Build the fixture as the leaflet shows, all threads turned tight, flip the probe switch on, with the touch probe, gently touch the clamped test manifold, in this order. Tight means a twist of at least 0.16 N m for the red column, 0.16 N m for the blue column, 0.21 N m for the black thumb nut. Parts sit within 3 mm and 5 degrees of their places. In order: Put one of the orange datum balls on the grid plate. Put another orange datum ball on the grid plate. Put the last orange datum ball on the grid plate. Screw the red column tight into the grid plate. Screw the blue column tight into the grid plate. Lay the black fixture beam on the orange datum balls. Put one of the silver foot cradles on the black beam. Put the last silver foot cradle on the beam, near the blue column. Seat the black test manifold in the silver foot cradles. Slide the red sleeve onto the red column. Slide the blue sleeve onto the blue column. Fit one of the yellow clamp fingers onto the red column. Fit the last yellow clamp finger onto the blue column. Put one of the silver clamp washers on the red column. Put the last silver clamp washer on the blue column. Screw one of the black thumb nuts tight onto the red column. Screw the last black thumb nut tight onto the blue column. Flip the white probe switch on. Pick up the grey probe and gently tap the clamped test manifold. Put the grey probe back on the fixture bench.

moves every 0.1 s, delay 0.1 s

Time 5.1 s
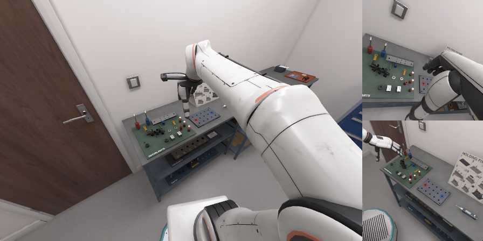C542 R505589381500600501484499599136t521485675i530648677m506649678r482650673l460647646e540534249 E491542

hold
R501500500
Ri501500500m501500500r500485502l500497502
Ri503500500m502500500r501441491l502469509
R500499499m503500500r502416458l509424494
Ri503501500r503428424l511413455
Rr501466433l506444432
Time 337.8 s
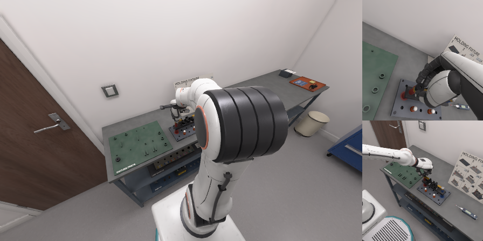C545 R493643403500600500479500598019t521545676i534585678m509586678r486560580l469560572e521532282 E472545

R499500499500515500500
R500500499500516500500
R500500499500517499500
R500500499500518499500t505515496r499501499
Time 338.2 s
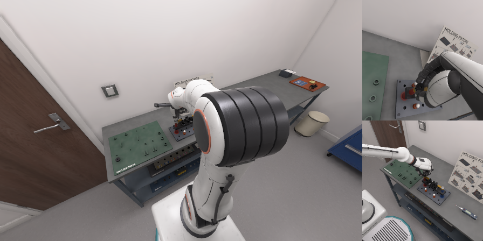C545 R492643403499600500503500600019t520545676i534585678m509586678r486560580l469560572e520531281 E472545

R500500499500518499500
R500500499499518499500
R500500499499525499500
R500500500499537499500
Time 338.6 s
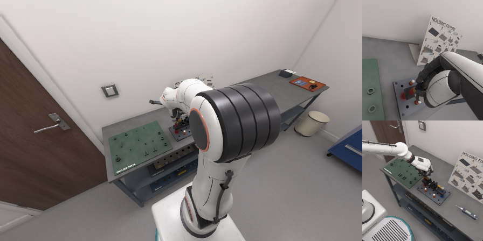C545 R493643403499600500532500595019t522545676i534585678m509586677r485561579l469560572e519532283 E472545

R500499500499545498500
R500499500499548498500
R500499500499549499500
R500499500499550499500
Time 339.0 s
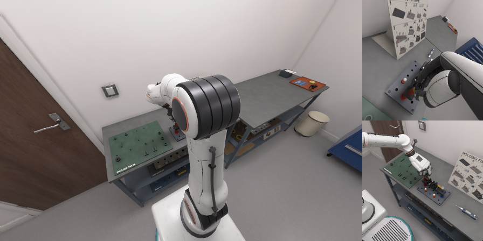C545 R493643403499600501585500553019t522545677i534585678m509585677r485561579l469560572e512534295 E472545

R501499500498551499500
R501499500498551499500
R501499500498551500500
R502499500499551500500
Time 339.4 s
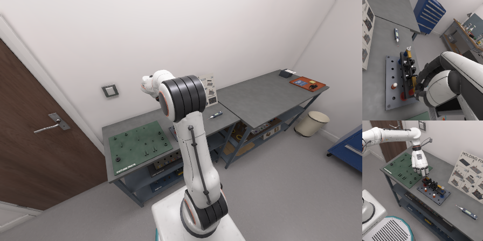C545 R493643403501600501598500479019t522545677i534585678m509585677r485561579l469560572e502543314 E472545

R502499500499551500500
R502499500499551501500
R502499500499551502500
R502499499499551502500
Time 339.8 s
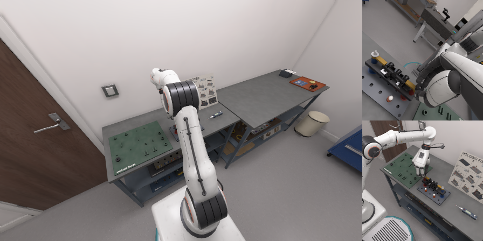C545 R493643403501600501555500416019t522545677i534585678m509585678r485561579l469560572e502554330 E472545

R502499499499544501500
R502499499499524501500
hold
hold
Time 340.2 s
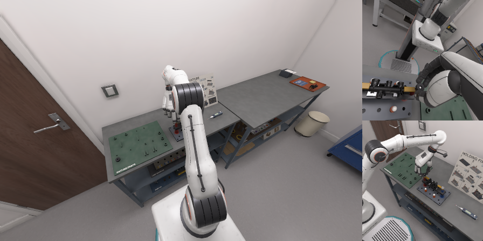C545 R493643403501600500507499400019t521545677i534585678m509585678r485561579l469560572e507559337 E472545

Rt503514496i498493498m500496498
R501499499500501501500t501506499i499497499m500498499
R501499499500502501500t500499500i500501500m500501500
R501499499500498501500m500501500
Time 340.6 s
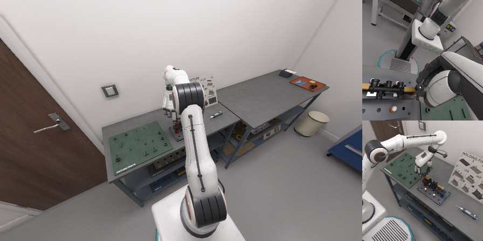C545 R493643403501600500506500400020t521544677i534585678m509586678r485561579l469560572e507559337 E472545

R501499499500479501500t501498500i500502500m500502500
R501499499500459501500t501498500i500502500m500502500
R499499499500450500500t501496500i500504500m500504500
R499499498500449499500m500504500
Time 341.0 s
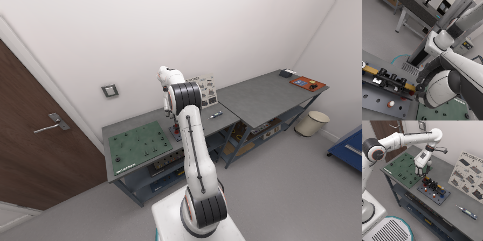C545 R493643403499600500546500411025t521542677i534588678m509588678r485561579l469560572e504557335 E472545

R499499498500449499500t500499500i500504500m500503500r500499502l500499502
R499498499500448500500r501495505l501496504
R499498499500449500500t500501500r501497508l500498506
R499499498500450500500r501499505l501498508
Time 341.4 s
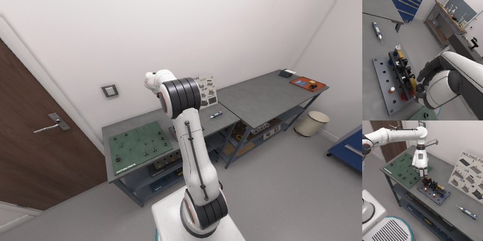C545 R493643403499600500595500469031t522540677i534592678m509592678r486558583l469557575e501548322 E472545

R499499498500449500500t500501500r501500504l500499507
R500498498501449500500r500500503l501499505
R500499497501450500500l501499503
R500499497501451501500r499500503l501500502
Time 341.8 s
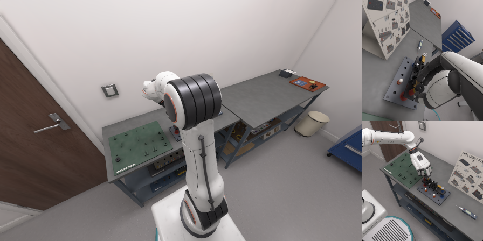C545 R493643403500600499589500545030t522541677i534592678m509592678r487557589l469556583e507537303 E472545

R500499498501452501500r499500503
R501498498501453501500r500500503
R501498498501462501500r500500503
R501498498501473502500
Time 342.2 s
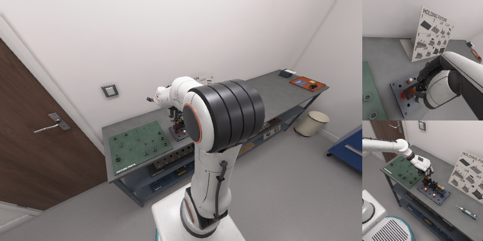C545 R492643403501600499533501594030t522541677i534592678m509592678r486557593l470556584e518532285 E472545

R500499499501480502500
R501499499501482501500
R501499499501482501500
R501499500501482501500
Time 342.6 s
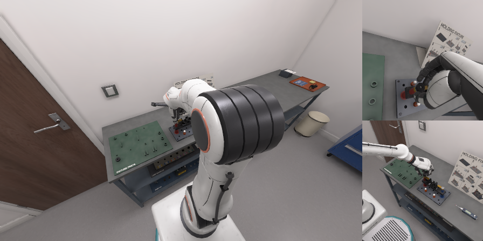C545 R492643403501600499507501600030t522541677i534592678m509592678r486557594l470556584e520532282 E472545

R502499500500484501500
R502499500500485501500
R501499500500485501500
R501499500500485501500
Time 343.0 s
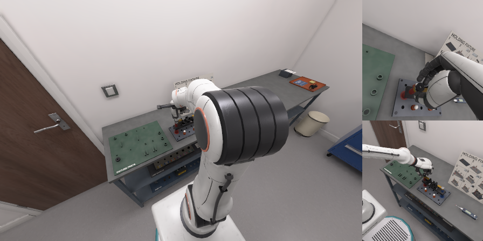C545 R492643403501600500482500598030t522541677i534592678m509592678r486557594l470556584e521531281 E472545

R501499500500485501500
R501499500500486501500
R500500499500484501500
R500500499500481501500
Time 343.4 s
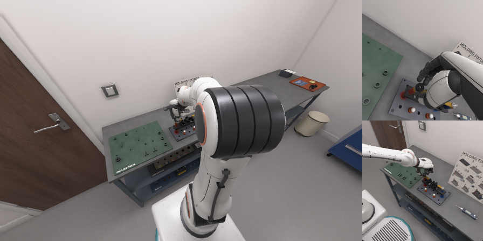C545 R493643403501600500460501592030t522541677i534592678m509592678r486557594l470556584e521532283 E472545

R500499500500480501500
R500499501500480502500
R500499500499479502500
R500499500499474501500
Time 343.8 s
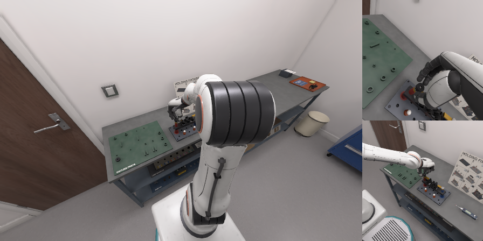C545 R492643403501600501434500575030t522541677i534592678m509592678r486557594l470556584e521532288 E472545

R501500500499466501500
R501500500499461501500t500504500i500496500m500497500
R501500500499455501500t500506500i500494500m500495500
R501500500499456501500
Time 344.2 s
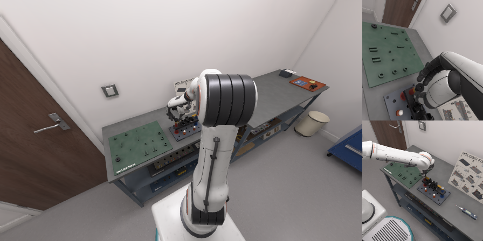C545 R493643403501600502402500521025t522543677i534589678m509589678r486557594l470556584e523537306 E472545

R501500500498472501500t499500500i500494500m500495500
Ri499499500m500499500
R500500499498498500500t499507498i499497499m500498499r500500499
R500500499499503500500t501515496i499495498m500497498r500500496l501500496
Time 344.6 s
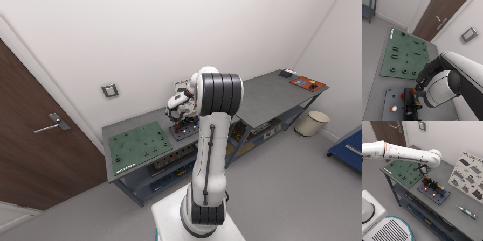C545 R493643403500600500400500496022t522544677i534586678m509587678r486557594l470556584e523540314 E472545

R500500499500522500500t501518495i499493497m500495497
R500499499500540500500t501514496i499494498m500496498r500500496l501501496
R500499498500545500500t501515496r500500496l501501496
R500499499501544500500t502515496i498493498m500495498r500500496
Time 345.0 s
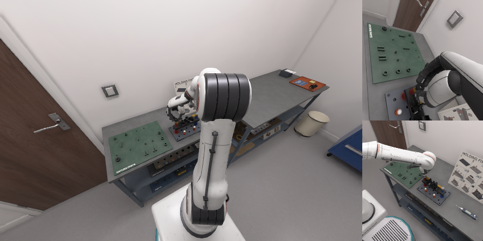C545 R493644403500600499406500535019t521546676i534586678m509586677r486557589l470556580e523537306 E472545

R500499499502537499500r500501496l500501497
R499499499502529499500r500501496l500501497
R500499499502524499500r500501496l500501497
R500499499501522499500
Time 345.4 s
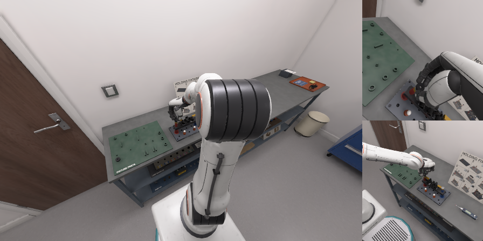C545 R493644403499600499436500577019t521546676i534586678m509586677r486558584l470558576e521533291 E472545

R500499499501521499500t503515496r499501497l500501497
R500499500501518499500
R500499500501516499500
R500499500501515499500r500502499l500501499
